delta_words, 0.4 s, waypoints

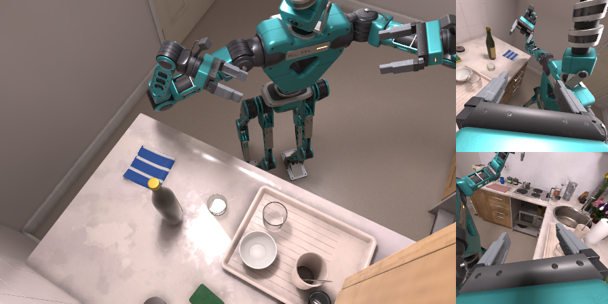R -3 767 604, 90 35 -26, -15 -31 -94, 94. L 367 676 627, -90 40 17, 14 -10 99, 94. Camera 2069, -4 89 46, 100 5 0

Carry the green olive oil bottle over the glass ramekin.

R left 107 down 67 near 33 tipaway 6 cw 22 tipright 1 L left 9 down 6 near 10 tipnear 5 cw 1 tipright 1
